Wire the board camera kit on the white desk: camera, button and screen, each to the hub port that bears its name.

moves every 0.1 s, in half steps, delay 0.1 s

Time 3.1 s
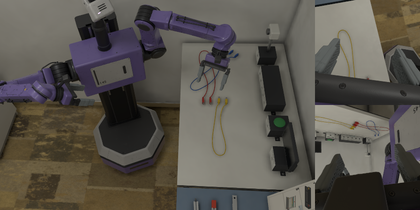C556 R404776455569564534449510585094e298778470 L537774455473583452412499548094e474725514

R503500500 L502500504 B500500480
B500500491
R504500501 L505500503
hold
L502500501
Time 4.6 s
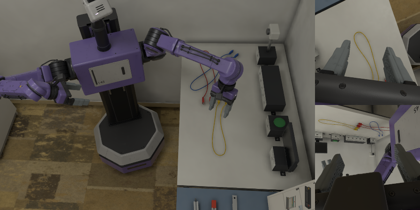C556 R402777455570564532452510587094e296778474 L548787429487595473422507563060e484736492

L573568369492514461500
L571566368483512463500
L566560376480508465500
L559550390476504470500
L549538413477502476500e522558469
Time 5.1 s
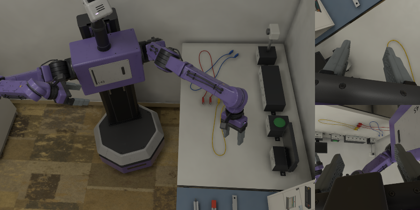C556 R402777455570564532452510587094e296778474 L561800403507594467432529568060e494751479

L536528433481500481500
L523516458
hold
L505502492
hold
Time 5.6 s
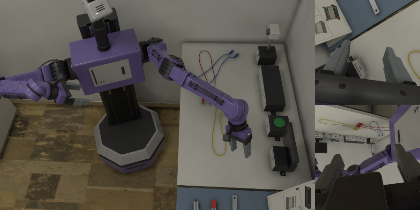C556 R402776455570564532452510587094e296777474 L567804393516590459436541565060e498760474

hold
L500500500498500499500
hold
hold
hold
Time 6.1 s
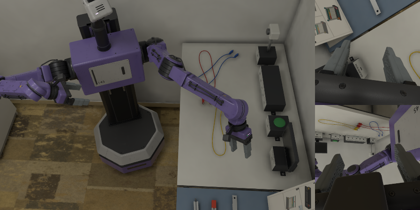C556 R402776456570564532452510587094e296777474 L567804392517589458436542564060e498760474

hold
hold
Le513486513
Le523476520
Le528472527
Le528472527
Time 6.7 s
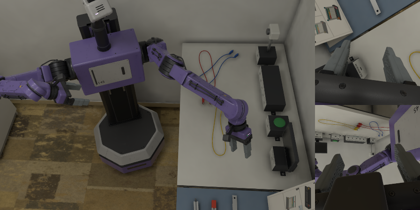C556 R402777455570564532452510587094e296778474 L567805393517589458436542564060e499759475

Le530476527
Le532480528
Le531484525
hold
hold
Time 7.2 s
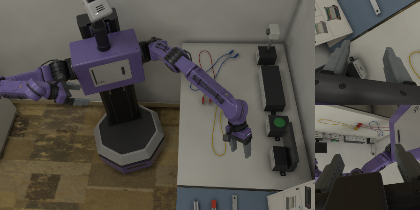C556 R402777456570564532452510587094e296778474 L567805393517589458436542564060e505754481

hold
hold
hold
L473510509491490506510
L444520521482480512500
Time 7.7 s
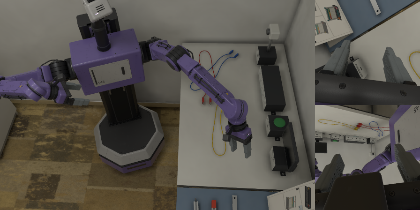C556 R402777455570564532452510587094e296778474 L567805393517589457435542563070e506752482

L412532533473470520500
L392538545469464525500
L384544551468462531500
L383548553467462536500
L383548553468464539500
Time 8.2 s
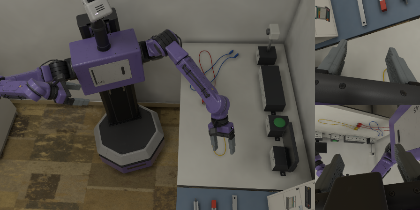C556 R401776456570564532452510587094e296778474 L547812400513581443416540537070e493736494

L381548552468466541500
L379548550469468544500
L382546550472470546500
L392542545476474544500
L406536539480478542500
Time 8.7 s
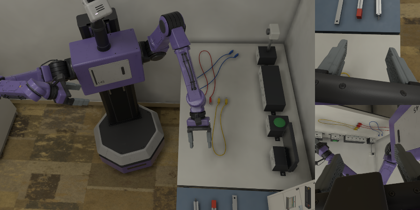C556 R401776456570564532452510587094e296778474 L526821409506571430403520512070e501730509

L423526531485484533500
L443516522488488526500
L464508512492494516500
hold
hold
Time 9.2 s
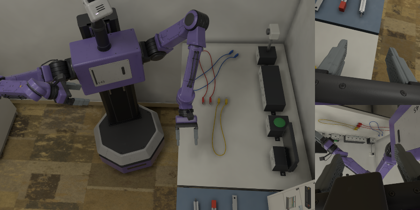C556 R402776456570564532452510587094e296778474 L513825415500564424400501501070e528741524

hold
hold
hold
Le511510505
Le530530512
Le550552518
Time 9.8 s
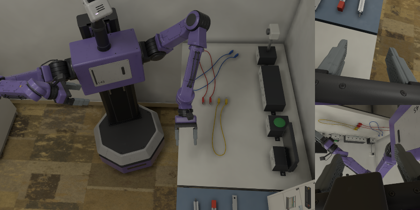C556 R402776456570564532452510587094e296778474 L512825415499564423400500501070e530743524

Le561572523
Le565588525
Le563598524
L499500502e556602520
Le548602517
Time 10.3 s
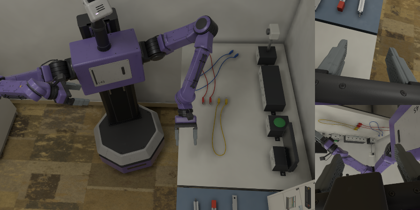C556 R402777456570564532452510587094e296778474 L512825415499564423400500501070e541757528

Le539598513
Le531590511
Le522572510
L504500500
hold
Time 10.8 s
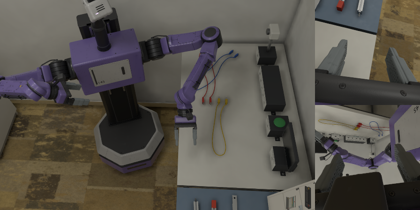C556 R402776456570564532452510587094e296777474 L512825415499564423400500501070e550777531

hold
hold
hold
B501500500
B507500500
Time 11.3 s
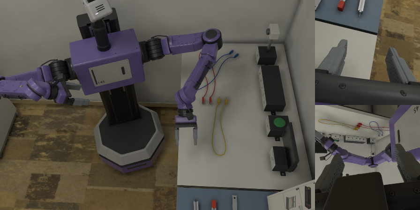C556 R402776456570564532452510587094e296778474 L512825415499564423400500501070e550778531

B516500502
L500502496 B527500503
B536500505
B545500506
B553500507
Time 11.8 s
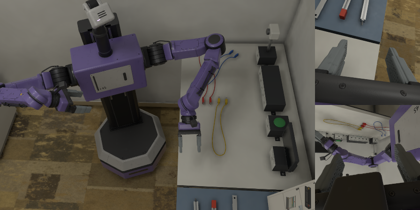C556 R406776443570564532451510587094e299778463 L517825403500564423400500500070e553778522

B559500508
B563501509
B567501510
B569501508
B569500507
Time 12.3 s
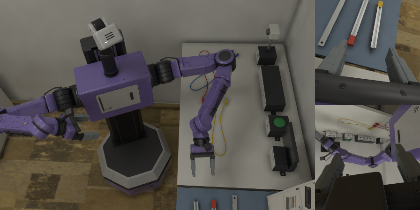C556 R417776411569564535448510585094e310778428 L530825374502564423400500497070e561778496

B566500507
B563501509
B558501509
B552500506
B545500504
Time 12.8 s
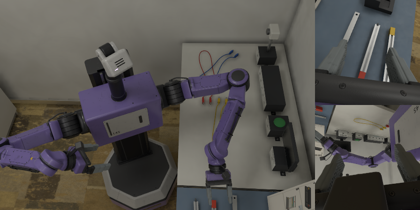C556 R430777378568564537446510583094e323777391 L544826345505564424400500494070e572778467

B536500505
B526500504
B516500502
hold
B501500505
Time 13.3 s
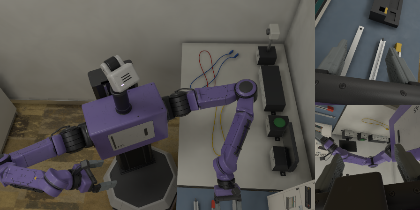C556 R436777363567564538445509583094e329777373 L550826332506564424400500493070e577778452

B500500512
B501500522
L503502500 B501500530
B501500538
R502500501 B501500546
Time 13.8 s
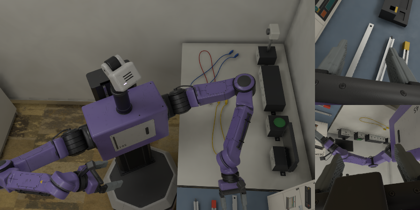C556 R442777363564564542439510579094e334778366 L558825340511564424401500485070e577778459

L502498504 B501500553
B502500559
R503500500 B502500565
B502500571
B502500575
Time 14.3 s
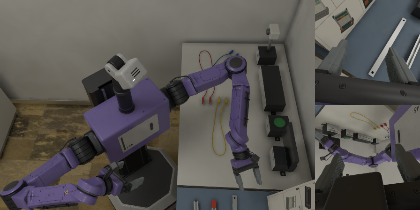C556 R461777364554564555423510564094e353777345 L578825367527564428407500465070e572778486

B503500578
L501500502500498500500 B503500580
B503500582
B502500584
B502500584
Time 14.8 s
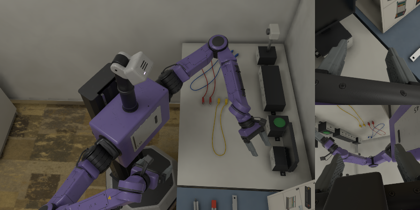C556 R485777372535564569408510538094e387777322 L597825409547564440422500438070e556778520

B503500583
B503500580
B503500578
B502500574
B502500570
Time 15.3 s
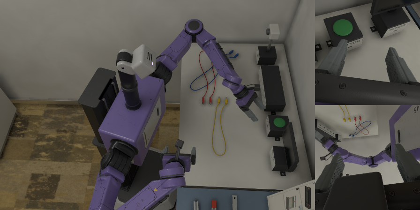C556 R506777387513564576401510509094e427777310 L601825456563564457444500417070e529778550

L498498500 B502500564
B502500558
L500500498 B502500551
L500500498 B502500544
L500500498 B501500537
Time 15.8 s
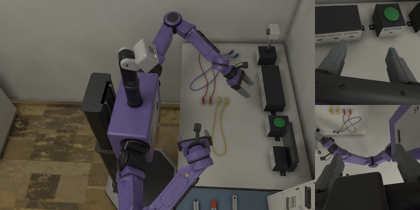C556 R518777401496564577401510487094e460777309 L596825490571564472463500407070e503778566

B501500529
R499500498 B501500520
L501498498500502500500 B500500511
L501500496
hold
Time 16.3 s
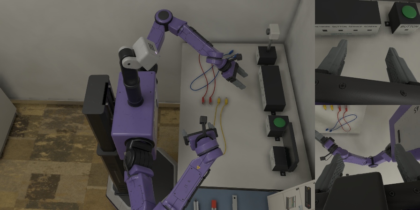C556 R521777407490564576403510479094e473777311 L592825501573564477470500404070e491778571

hold
hold
hold
hold
L496506499500484500486
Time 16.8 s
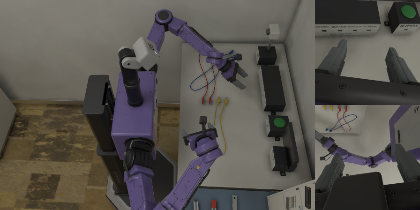C556 R521777407490564576403510479094e473777311 L592825501573564477470500405070e491778571

L493514496500466500500
L490520493499448502500
L486524490499436502500
L482524489500430500500
L479524488500428500500
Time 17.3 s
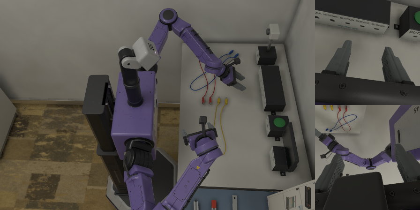C556 R521777407490564576403510479094e473777311 L590829500576565502503499400056e501771564

L477524487500426500500
L475526487502426501500
L473528484502426501500
L471528483501426502500
L471528485499426502500
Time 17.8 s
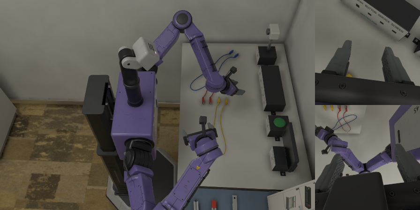C556 R521777407490564576403510479094e473777311 L586834498567565535547500411056e515763549

L471526485499426502500
L471528485499426502500
L471530485499426502500
L471530485500426500500
L472532488500428500500
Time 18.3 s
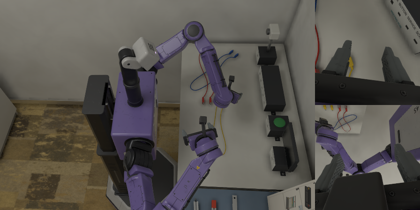C556 R521777407490564576403510479094e473777311 L580840495540566563584500446056e527762529

L476530489498434499500
L481528493498442501500
L487528496498456501500
L490526497500470500500
L494518498500482500500
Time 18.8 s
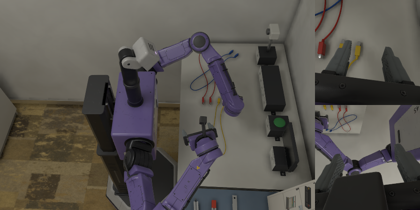C556 R521777407490564576403510479094e473777311 L576846493511567573599500485056e533769518

hold
hold
L500502500
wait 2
R524516490500516500500
R549536481499532502500
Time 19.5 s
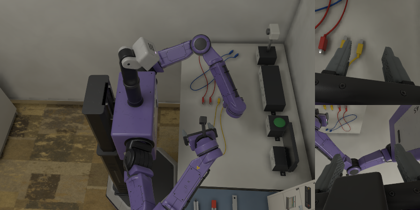C556 R521777407490564576403510479094e473777311 L576848493507567574600500490056e535771516

R578556468499550504500
R593568460501562504500
R603574455501568504500
R607576454501572504500
R607578452501574504500
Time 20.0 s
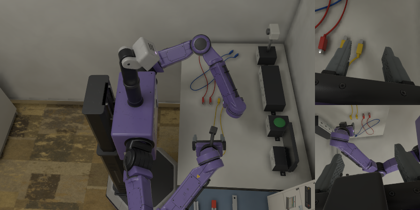C556 R535787401513564576401507511094e469784309 L576848493507567574600500490056e535771517

R608578450501574504500
R609578448501574502500
R607578445501574502500
R607578445501574502500
R605578445501574502500
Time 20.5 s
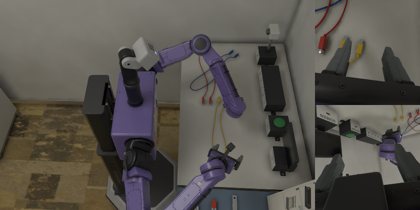C556 R557803391546564562418504557094e466790309 L576848493507567574600500490056e535771517

R605578445501574502500
R601576446502572501500
R593570450502566501500
R580562454502558499500
R565548462502548499500
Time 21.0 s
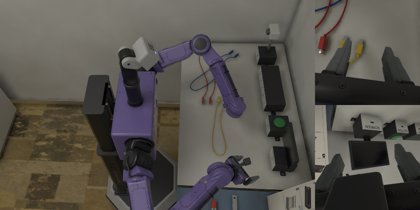C556 R577818380568565534455501589094e473786310 L576848493507567574600500490056e535771517

R548536472502536499500
R530522484500522500500
R515510492500512500500
hold
hold
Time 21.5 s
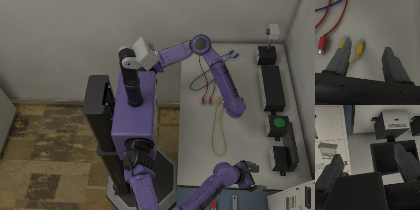C556 R586825374574564518477500597094e480783312 L576848493507567574600500490056e535771517

hold
hold
L495514511500504500471
L488528519500506500500
L483540529500508500500
L482542528500508500500
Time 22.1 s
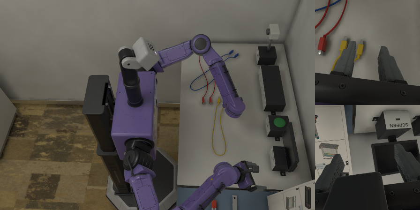C556 R587825374575564517478500598094e481783312 L575849494509567574599500489027e535772518

L486540521
L492536512
L496536505
L499534502500500500494
L500528500
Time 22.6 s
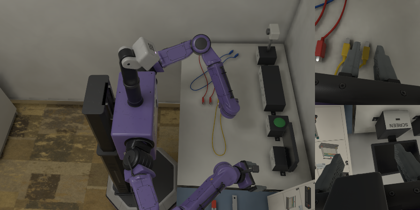C556 R587825374575564517478500598094e481783312 L573857498511567574599500485027e535776521

L500518500
R500500500 L500510500
hold
hold
L500500500500500500479
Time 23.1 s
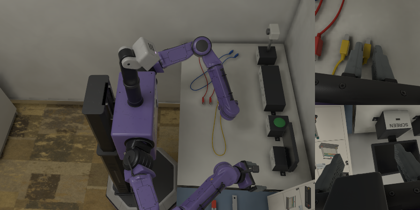C556 R587825374575564517478500598094e481783312 L573861498511567574599500485021e536778521

hold
hold
hold
hold
hold
R500500500500500500460 L502480501500508500500
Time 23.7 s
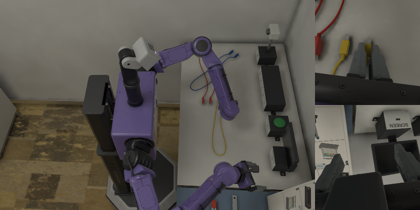C556 R587825374575564517478500598094e481783312 L573861498511567574599500485012e536778521

R500500500500500500460 L504460499502520501500
R500500500500500500460 L509454498504538499500
R500498500500500500472 L513460498507554498500
L517470499507564496500
L518476497507570496500
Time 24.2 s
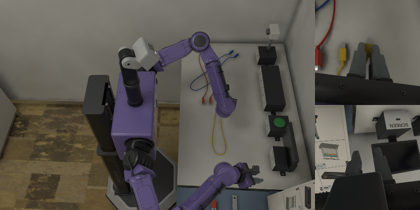C556 R587825374575564517478500598026e481783312 L575854498531565570592500460012e533771524

R499500502 L518480495507572496500
L519482493506572495500
L517484490506572495500
L518484488504572493500
L518486488504572493500
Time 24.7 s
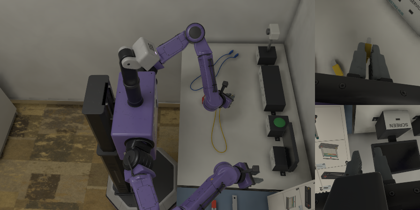C556 R587825374575564517478500598026e481782312 L578851497560561552565500424012e528766532

L518488488504572493500
L518490487504574493500
L517492484502574492500
L517494484500574492500
R498500506501498498500 L515494484500572492500e424526591
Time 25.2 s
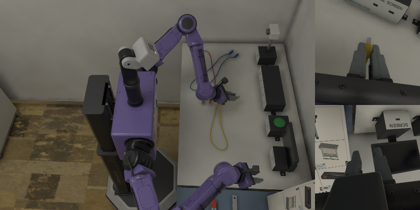C556 R587825374575564517478500598026e481783312 L582848494581556517520500402012e519766546

R498506537501486496500 L511494484498572491500e419534585
R497512576502472492500 L506496485498574491500
R495518619503458488500 L502496486498574491500
R493522648506448485500 L499496487496574491500
R490524664508444486500e574492534 L499496489496574493500
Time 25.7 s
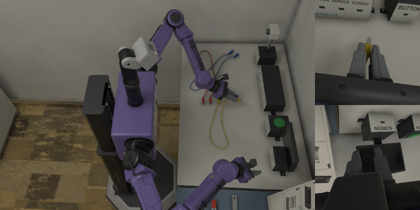C556 R586828390573560532460500592026e487781314 L584847490581551470466500406012e500774566

R486524671508442486500e582500540 L499498489496574493500
R484526672510442486500 L499496489496574493500
R483524674512442487500 L498498491493574494500
R484524672514442487500 L498498493493572496500
R482524672515442490500 L497498497493572496500
